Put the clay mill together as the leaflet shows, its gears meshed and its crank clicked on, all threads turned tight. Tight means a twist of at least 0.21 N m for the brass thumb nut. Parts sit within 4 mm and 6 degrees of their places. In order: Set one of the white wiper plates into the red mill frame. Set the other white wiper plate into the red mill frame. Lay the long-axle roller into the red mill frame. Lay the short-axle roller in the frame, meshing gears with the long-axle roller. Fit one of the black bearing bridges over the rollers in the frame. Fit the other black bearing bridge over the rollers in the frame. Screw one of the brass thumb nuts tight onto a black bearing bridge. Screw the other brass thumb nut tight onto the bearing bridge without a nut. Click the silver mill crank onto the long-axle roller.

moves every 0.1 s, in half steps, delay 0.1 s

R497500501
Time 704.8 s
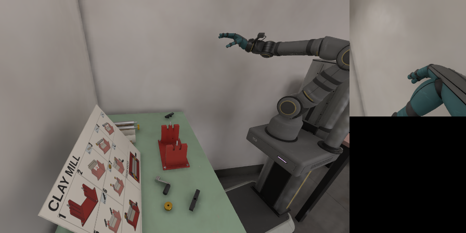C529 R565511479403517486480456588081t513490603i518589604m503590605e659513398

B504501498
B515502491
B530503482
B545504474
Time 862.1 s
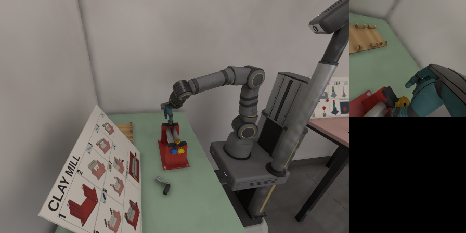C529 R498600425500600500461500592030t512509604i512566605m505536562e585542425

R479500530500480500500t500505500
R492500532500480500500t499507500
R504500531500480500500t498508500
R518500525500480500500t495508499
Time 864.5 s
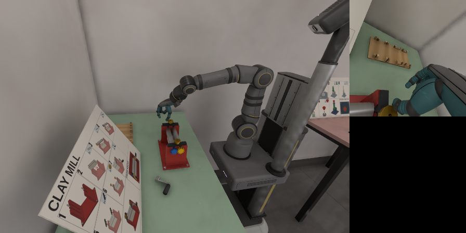C529 R493599429500600500412500548017t518522603i512566605m505536562e595541426

R526502485500480500500t492490501
R519502477500480500500t496488501
R511500471500480500500t500490501
R501500468499480497500t502492501
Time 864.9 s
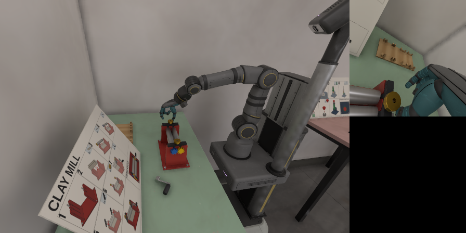C529 R498600427499600500406499535026t506513604i512566605m505536562e600542426

R491500469499480497500t504496500
R481500474498482499500t505499500
R474500482500482500500t505501500
R470500491500482500500t505504500
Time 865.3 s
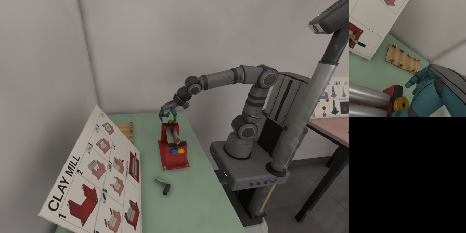C529 R496600422500600500403500525034t509505604i512566605m505536562e600542426

R468500502500480500500t504507500
R472502511500480500500t502509500
R478502520500480500500t499511500
R488500528500480500500t496512500
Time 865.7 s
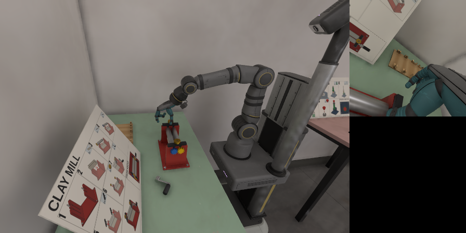C529 R492600421500600500401500514034t519505604i512566605m505536562e596541427

R500500531500480500500t492510500
R509500531500480500500t491508500
R520502524500480500500t487502500
R528502512500480500500t488495500
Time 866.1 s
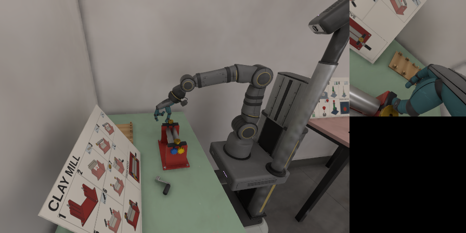C529 R491600425500600500400500503016t518523603i512566605m505536562e595541427

R531504500500480500500t490491501
R528502489500480500500t494488501
R524502480500480500500t499487501
R514500473500480500500t502490501
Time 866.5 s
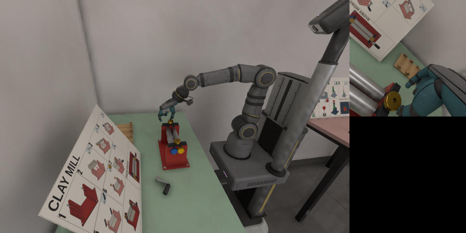C529 R496600425500600500400500491023t505516604i512566605m505536562e599541428

R507500469498480499500t505493501
R496500469498482499500t506497501
R486500473498482499500t506500500
R476500478500482500500t505503500
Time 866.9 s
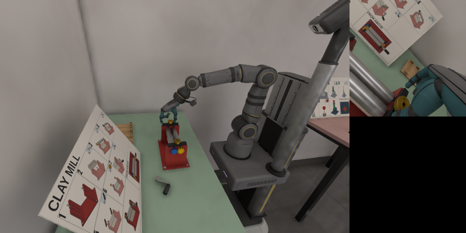C529 R497600420500600500402500480033t509506605i512566605m505536562e600542428

R471500487500480500500t504506500
R471502498500480500500t502508500
R473502509500480500500t499510500
R477500521500482500500t496511499
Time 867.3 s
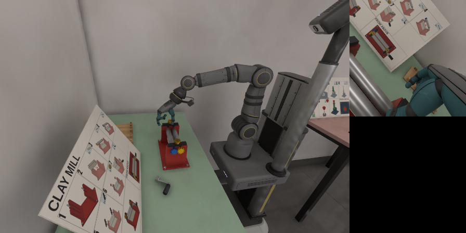C529 R494600417500600500405500470035t517504605i512566605m505536562e595541428

R487500529500482500500t492510499
R496500533500480500500t491507499
R508502533500480500500t489501500
R519502526500480500500t487495501
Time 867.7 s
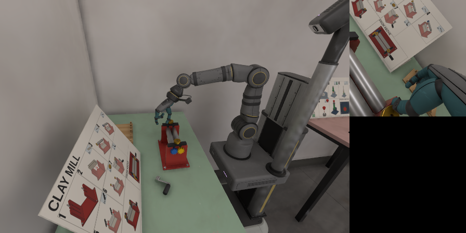C529 R492600420500600500408500461018t520521603i512566605m505536562e592542428

R528502515499480502500t489490501
R533502504500480500500t492487502
R531502491500480500500t498487501
R523500489500484500500t501491501
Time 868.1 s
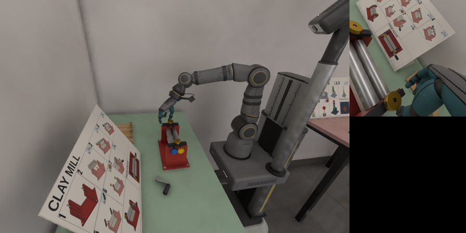C529 R496600423500600500414500449024t505515604i512566605m505536562e593541429

R512500491t504494501
R505500496t505497501
Rt505502500
Rt504504500
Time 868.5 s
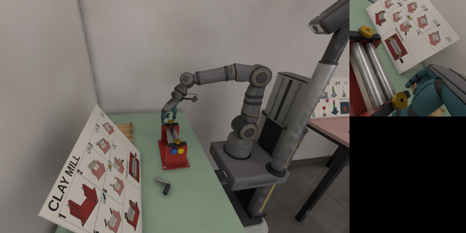C529 R498600421499600500417500444032t508507605i512566605m505536562e595541429

Rt503504500
R500500496500498500500t503504500
R503498483t502505500
R501498472500496500500t502505500
R494498468500496500500t502506500
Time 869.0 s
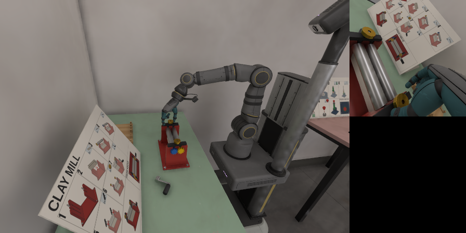C529 R499600420499600500417500444030t512509605i512566605m505536562e596541429

R483500471500494500500
R473500479t501508499
R468500492498496499500t499509499
R466500505500496500500t497509499
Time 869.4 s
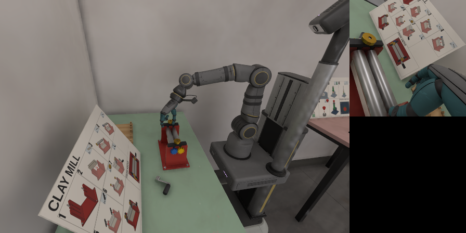C529 R498600416500600500419500441030t516509605i512566605m505536562e594541429

R471500517500494500500
R479500527t493503500
R490502531500494500500t492499500
R501502533t492495501
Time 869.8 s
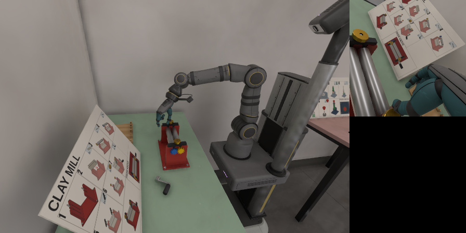C529 R493600416500600500421500439019t517520603i512566605m505536562e589542428

R513502529500496500500t493491501
R523502524500496500500t495488501
R530502512500494500500t498486501
R532502501t502487501
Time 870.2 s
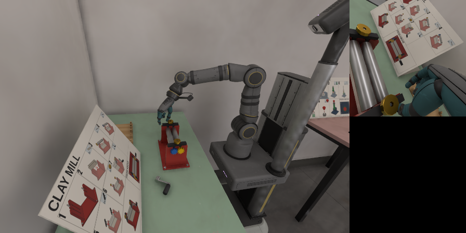C529 R494600421500600500422500437019t507520603i512566605m505536562e589542429

R528500489500496500500t505490501
R521500478500496500500t506495500
R510500473500496500500t506499500
R500500469498496499500t503503500
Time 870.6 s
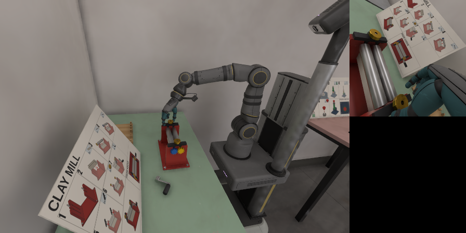C529 R499600419499600500424500435033t511506604i512566605m505536562e593541429

R486500473499496497500t502505500
R476500478500494500500t501506500
R470500488500494500500t500507500
R468500502t498509500
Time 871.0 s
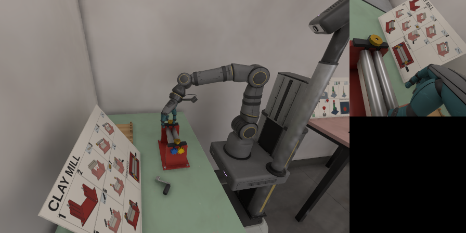C529 R498600415500600500426500433033t517506604i512566605m505536562e592541429

R471500513500496500500t495509500
R475500525500496500500t492508500
R485500533500494500500t489505500
R497502536500494500500t488499500
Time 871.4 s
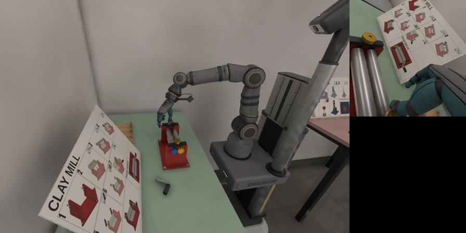C529 R493600416500600500427500431020t519519604i512566605m505536562e587542428

R510502534500494500500t490494500
R521502527t493490500
R527502517500496500500t497488501
R530500504500496500500t501487501
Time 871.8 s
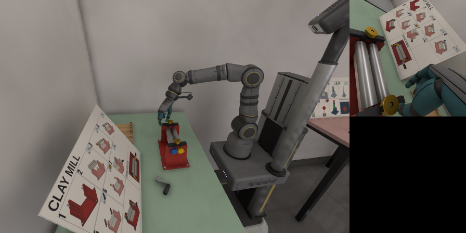C529 R494600420500600500429500429018t507521603i512566605m505536562e587542428

R529500492500494500500t504490501
R524500480t506494500
R514500473500494500500t507498500
R503500469t506501500
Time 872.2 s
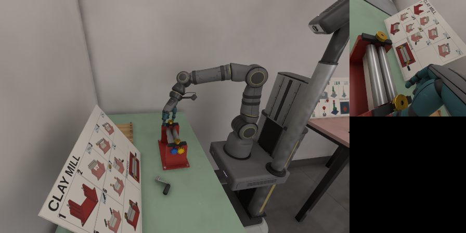C529 R499600419500600500431500427033t509506604i512566605m505536562e591542429

R491500473500496500500t505503500
R480500476500496500500t503505500
R473500486500494500500t501507500
R469500497t498508500
